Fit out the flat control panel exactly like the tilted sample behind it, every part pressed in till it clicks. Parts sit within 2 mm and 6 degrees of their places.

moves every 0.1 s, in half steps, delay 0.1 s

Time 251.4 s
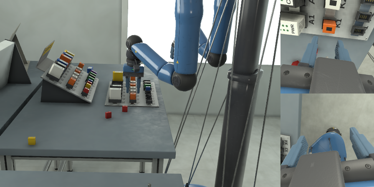C520 R564614721491598518592502539094e601595648 L496632607500600501600500496039e547595551

L463516423
L475524448
L487530472498502500500
L494520491
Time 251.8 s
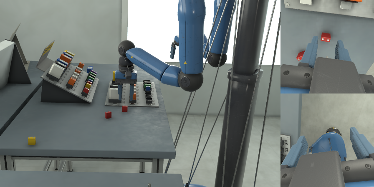C520 R564614721491598518592502539094e601595648 L489636592501600500600499494039e553594549

L500506498
L500500500
hold
L500504500
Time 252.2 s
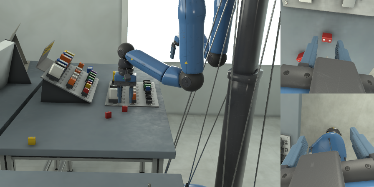C520 R564615721491598518592502539094e601595648 L488637592500600500600500494039e554594549

L498518499
L497532497
L500534498
L502528500
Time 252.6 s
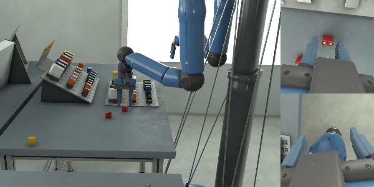C520 R564614721491598518592502539094e601595648 L488642591500600500600500494039e554594549

L502516500
hold
hold
L500500500500500500460
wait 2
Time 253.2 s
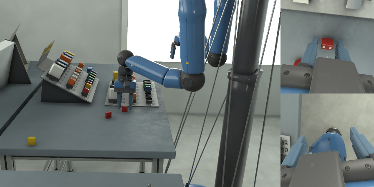C520 R564614721491598518592502539094e601595648 L488645592500600500600500494039e555594548

hold
hold
hold
L502496500
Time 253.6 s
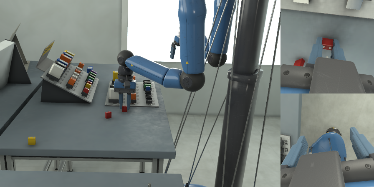C520 R564614721491598518592502539094e601595648 L488645592500600500600500494022e555594548

L511478503
L526462512500498500500
L552456529
L575458546500498500500
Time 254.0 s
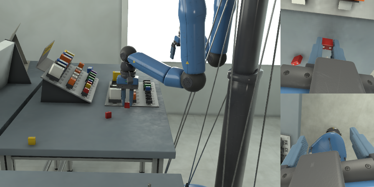C520 R563615721491598518592502539094e601595648 L492640594500600500600500495022e556594547

L583472562502496500500
L580486575502496500500
L569492588501496498500
L553494598501496498500
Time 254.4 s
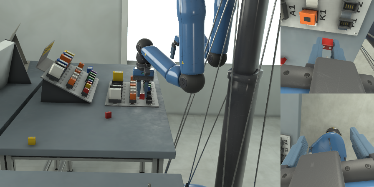C520 R564614721491598518592502539094e601595648 L511634610499600500600501497022e551594543

L536496606501496498500
L522496608501496498500
L509500599500496498500
L499506582500496500500
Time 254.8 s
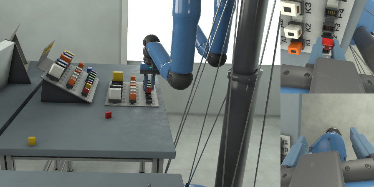C520 R563615721491598518592502539094e601595648 L517633630500600500600500500022e544595555

L495512557
L495516532
L497512513502500500500
hold
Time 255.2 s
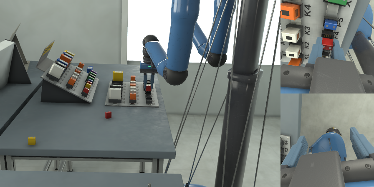C520 R563615721491598518592502539094e601595648 L516636641500600499600500501022e540594567

hold
hold
L502504500
L502510500
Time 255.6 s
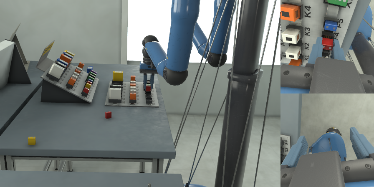C520 R564615721491598518592502539094e601595648 L516637641500600500600500501022e540594566

L500512500
L500512500
L500512500
L500516498
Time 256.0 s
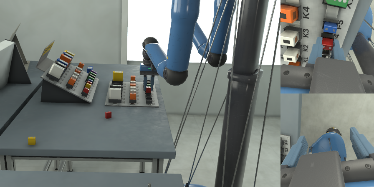C520 R564614721491598518592502539094e601595648 L516639641500600500600500501022e540594566

L500522498
L500524498
L500520498
hold
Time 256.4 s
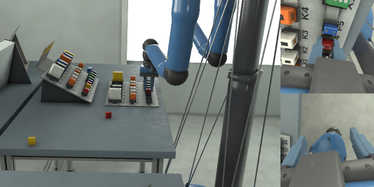C520 R564614721490598518592502539094e601595648 L516641641500600500600500501022e540594566

hold
L500508498500500500510
L500502498500500500513
L500500498
hold
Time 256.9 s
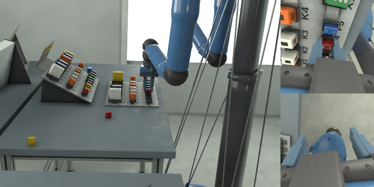C520 R564615721491598518592502539094e601595648 L516641641500600500600500501022e540594566

hold
hold
hold
L500496500
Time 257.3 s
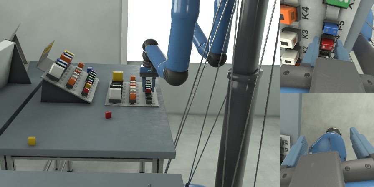C520 R564614721491598518592502539094e601595648 L516641641500600500600500501035e540594566

L497476495
L490454484500500500504
L472458451
L453474417
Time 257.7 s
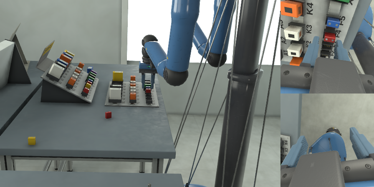C520 R564615721491598518592502539094e601595648 L514634638500600501600500501035e540594565

L441488401498498499500
L436496396
L434500397
L434500399
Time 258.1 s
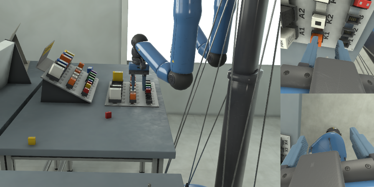C520 R563614721491598518592502539094e601595648 L501632617501600500600499502039e544595555

L433500401499498502500
L433502401
L431502402
L427502402
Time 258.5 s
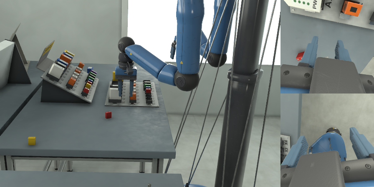C520 R564614721491598518592502539094e601595648 L487632595500600501600500503039e550595551

L425502403
L425502403
L424502405498498500500
L422502406
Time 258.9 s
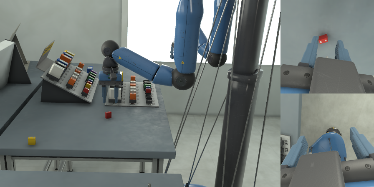C520 R564614721491598518592502539094e601595648 L471632575500600501600499503039e546595555

L420502406
L420504408
L418502409
L416502409499498502500
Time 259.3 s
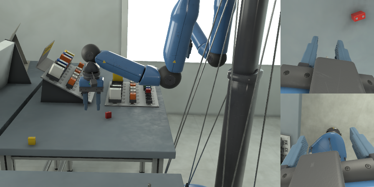C520 R564614721491598518592502539094e601595648 L454633555501600501600499504039e533594556

L415502412
L415502412
L413500412
L411500414
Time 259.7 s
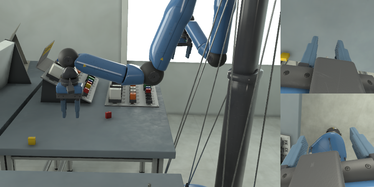C520 R564614721491598518592502539094e601595648 L435633535500600501600500505039e515590551

L412502416498498500500
L413502420
L421504429
L432506440
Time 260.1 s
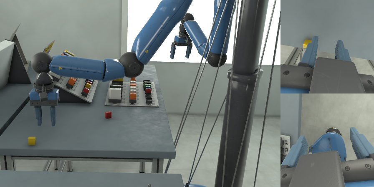C520 R563614721491598518592502539094e601595648 L417634518501600500600499506039e495580542

L453512458
L471516474
L487514489
L495504497
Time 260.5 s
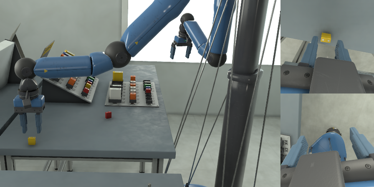C520 R563614721491598518592502539094e601595648 L408637510501600500600499506039e483569535

hold
hold
L500518498
L499534496500502500500
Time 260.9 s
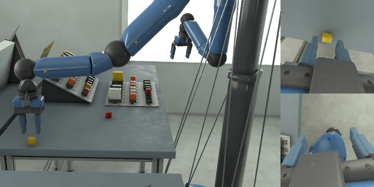C520 R564615721491598518592502539094e601595648 L407638510500600500600500506039e483568535

L499536496
L500528498500502500460
L500514500
hold
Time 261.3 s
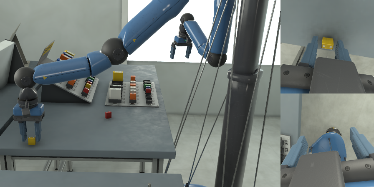C520 R563614721491598518592502539094e601595648 L407645509500600500600500504039e480566534

hold
hold
hold
hold
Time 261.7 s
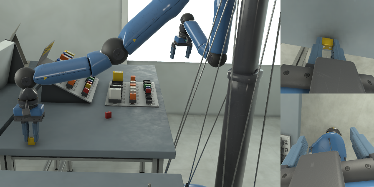C520 R564614721491598518592502539094e601595648 L407645509500600500600500504023e480566534

hold
L502498501
L512484514
L528468532
L551468558
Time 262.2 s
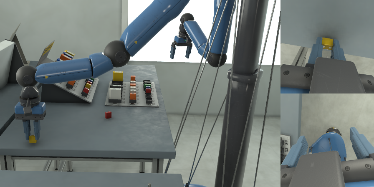C520 R563614721491598518592502539094e601595648 L409643511500600500600500504022e482568535

L568478578
L579484588
L582488591
L582490593
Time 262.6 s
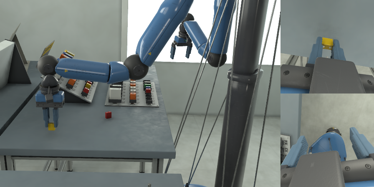C520 R564615721491598518592502539094e601595648 L424638528499600499600501504022e499583545

L582488593
L584488593
L584488593502502500500
L582488593
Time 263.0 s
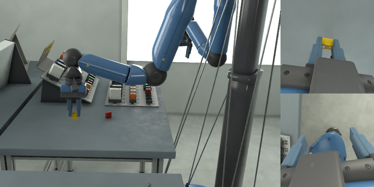C520 R563614721491598518592502539094e601595648 L442635548500600499600500504022e518591553

L582488593
L583488595
L583488595
L584488593
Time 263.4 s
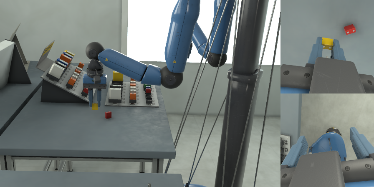C520 R564615721491598518592502539094e601595648 L460632569499600499600501503022e535595557

L584488593502502500500
L582486593502502501500
L582486593
L582490593504500501500
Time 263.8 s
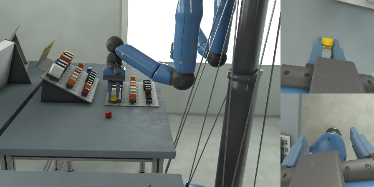C520 R564614721491598518592502539094e601595648 L478629589498600500600502503022e546595555

L582494593
L585496595504502499500
L583498595
L583502595503500497500
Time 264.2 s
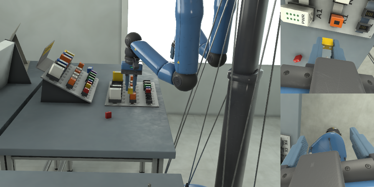C520 R564614721491598518592502539094e601595648 L496628609497600501600503502022e548595551

L580506594503500495500
L572516583499500496500
L561526572497500497500
L540534548
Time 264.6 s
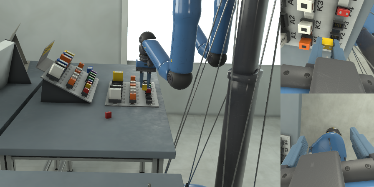C520 R564614721491598518592502539094e601595648 L512630628498600500600502502022e543595556

L520536522
L506524509501500498500
hold
hold
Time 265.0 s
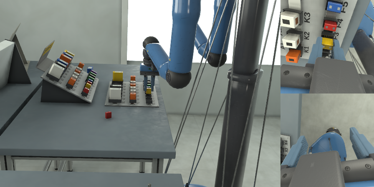C520 R564614721491598518592502539094e601595648 L516636632500600500600500502022e543595559

L500500500
hold
L500504500
L500508500
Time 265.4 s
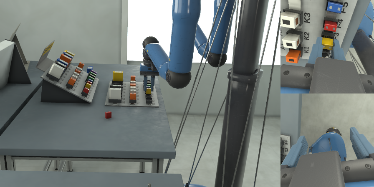C520 R564615721491598518592502539094e601595648 L516637632500600500600500502022e543595559

L502510500
L502512500
L500512500
L500516500
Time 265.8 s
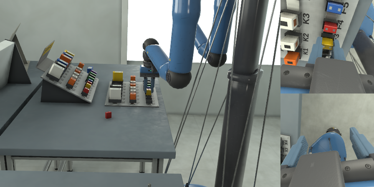C520 R563614721491598518592502539094e601595648 L516639632500600500600500502022e543595558

L500522500
L500526500
hold
L500518500
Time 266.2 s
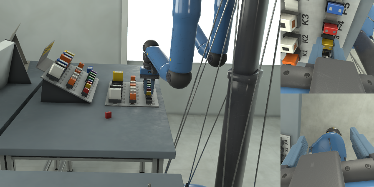C520 R564614720490598518592502539094e601595648 L516640632500600500600500502022e543595558

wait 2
L500510500500500500510
L500502500500500500513
L500500500
hold
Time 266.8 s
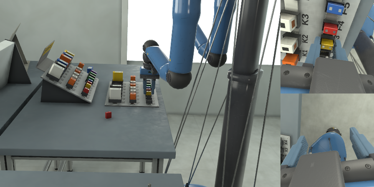C520 R564615721491598518592502539094e601595648 L516641632500600500600500502035e543595558

L502498500500500500500
L500494498
L497474497
L489456488500496500504
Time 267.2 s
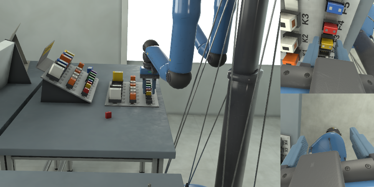C520 R564614721491598518592502539094e601595648 L516640632500600500600500502035e543595558

L467460459500490500500
L446474429500482500500
L435488411500478500500
L432496405498476500500
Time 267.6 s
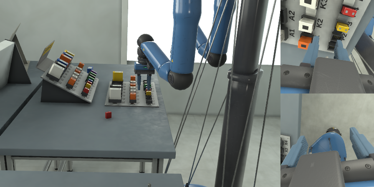C520 R563615721491598518592502539094e601595648 L508632622500600501599500512035e544595555

L432500405498476500500
L430500408498476500500
L430502408498476500500
L430504408498478500500
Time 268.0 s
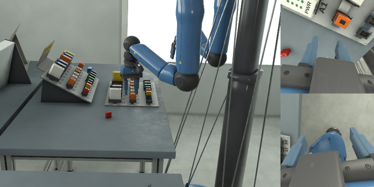C520 R564614721491598518592502539094e601595648 L493632601501600501596499529039e550595550

L430506408499478502500
L433508409499476502500
L439512418498478500500
L449516434498484500500
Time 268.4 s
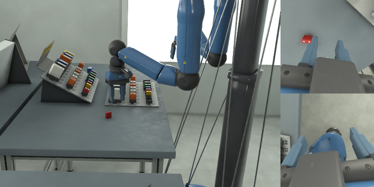C520 R564614721491598518592502539094e601595648 L478633582501600501589499546039e550595553

L464520455497490503500
L479522472497492503500
L490514486498496500500
hold
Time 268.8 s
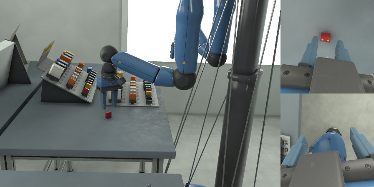C520 R563614721491598518592502539094e601595648 L471637573500600500585500552039e547595555

hold
hold
L500518498
L499534496500498500500
L500536498
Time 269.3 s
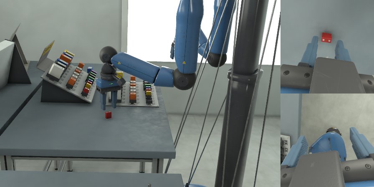C520 R564614721491598518592502539094e601595648 L471639573500600500585500552039e547595555

L500528500500500500460
L500516500
hold
hold
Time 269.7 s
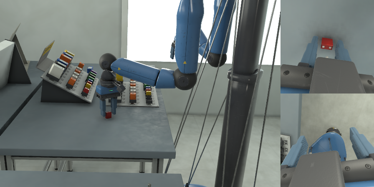C520 R563614721491598518592502539094e601595648 L471645572500600500585500553039e548595555

hold
hold
L502496501
L515480513500504500500
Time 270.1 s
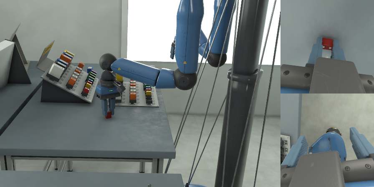C520 R564614721491598518592502539094e601595648 L471645572500600500585500553022e548595555

L534464531500510500500
L561466557500520500500
L582474577500528500500
L593478587502532500500
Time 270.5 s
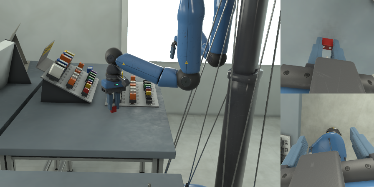C520 R563614721491598518592502539094e601595648 L478639579500600499589500546022e552594552

L595480588501534498500
L595484588501534498500
L593486588501532498500
L588492582501530498500
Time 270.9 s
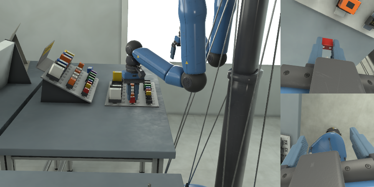C520 R564614721491598518592502539094e601595648 L499635598499600499597501522022e555594544

L575498570501526498500
L553510551501518498500
L532518531501510498500
L513514513
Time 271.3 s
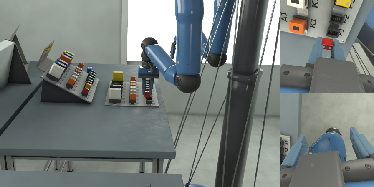C520 R564615721491598518592502539094e601595648 L515635613499600499600501504022e549594544

L503504503502502500500
L500500500
hold
hold
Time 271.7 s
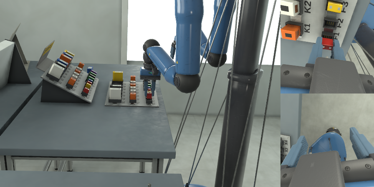C520 R563614721491598518592502539094e601595648 L517636615500600500600500501022e549594544

L502504500
L502508500
L500512500
L500512500
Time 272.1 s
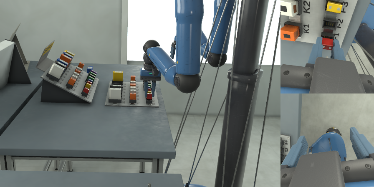C520 R564615721491598518592502539094e601595648 L517638615500600500600500501022e549594543

L500514500
L500516500
L500520500
L500524498
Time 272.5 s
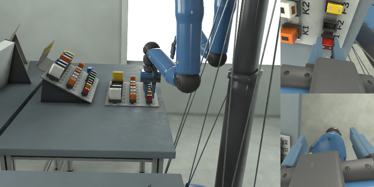C520 R564614721491598518592502539094e601595648 L517640615500600500600500501022e549594543

hold
L500516498
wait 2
R509490520502506501478 L500508500500500500510
R523480544507512502500 L500502500500500500513
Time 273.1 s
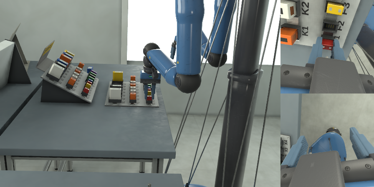C520 R564614721490598518592502539094e601595648 L517641615500600500600500501022e549594543

R535472568509518502500 L500500500
R543466582509522502500 L500496498
R548462589509524504500 L495472497500498500500
R550464587509524504500 L485448489500492500500
